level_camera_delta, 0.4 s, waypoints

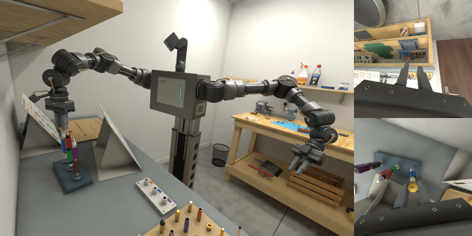R -483 277 667, 0 100 0, -95 0 30, 24. L 557 366 612, -61 74 -28, 35 -7 -93, 22. Base. Camera 1341, 3 28 96, 100 -9 0

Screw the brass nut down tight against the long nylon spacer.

R499501500500599500493 L500500500
